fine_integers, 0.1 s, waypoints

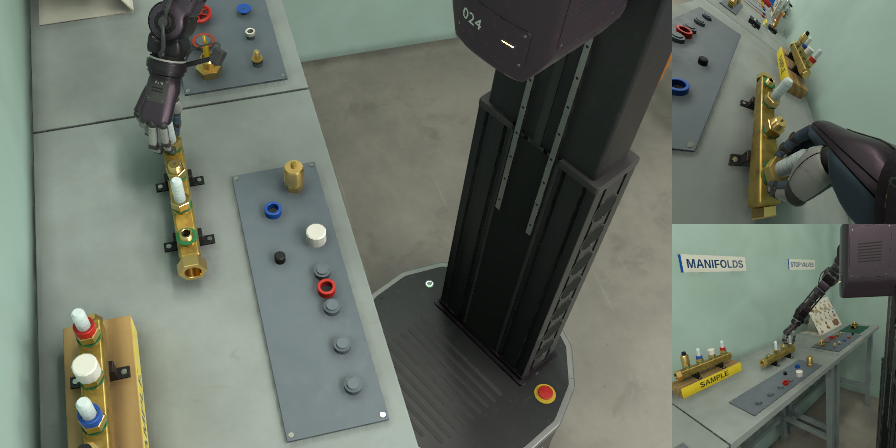R 397 -410 81, -1 0 -100, 85 52 -1, 24, tips 11 20 104, 20 56 105, 5 57 105, -8 34 52, -18 33 47. Base. Camera 786 499 1123, -38 -46 -80, -77 63 0
39723,-41009,8105,-15323,-27378,100,2360,1117,2028,10416,2032,5592,10526,481,5703,10505,-804,3385,5168,-1776,3316,4669,0,0,0

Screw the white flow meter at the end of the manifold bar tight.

39714,-40986,8185,-19859,-24330,28,820,1468,4331,9664,1832,4395,10077,480,4603,10055,-804,3384,4967,-1763,3321,4526,-16,44,-2
